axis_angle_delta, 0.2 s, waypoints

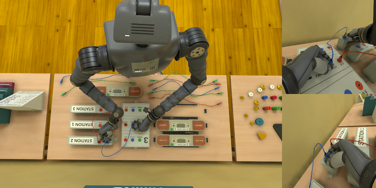R 450 -303 101, 79 -4 -61, -2 -100 4, 2, tips 19 36 123, 17 60 125, 7 45 62, -10 43 56, -22 42 50. L 379 -117 57, -18 -69 -70, -93 35 -11, 1, tips 18 -36 123, 16 -60 126, 7 -45 63, -10 -43 56, -22 -42 51. Base. Camera 361 -65 1261, -15 3 -99, 18 98 0

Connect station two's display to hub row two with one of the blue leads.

right position: 0.0 -0.1 0.4; rotation: 0.22 0.97 -0.08 0.1; gripper: 0.4; thumb: 0.0 -0.2 0.0; index: 0.0 0.1 0.0; middle: 0.0 0.0 0.0; ring: 0.0 0.0 0.0; little: 0.0 0.0 0.0
left position: -0.1 0.0 0.5; rotation: 0.86 0.50 -0.10 0.1; gripper: 0.6; thumb: -0.1 0.3 0.0; index: -0.1 -0.1 -0.1; middle: 0.0 0.0 0.1; ring: 0.0 0.0 0.0; little: 0.0 0.0 0.0
base: 0.0 0.0 0.0
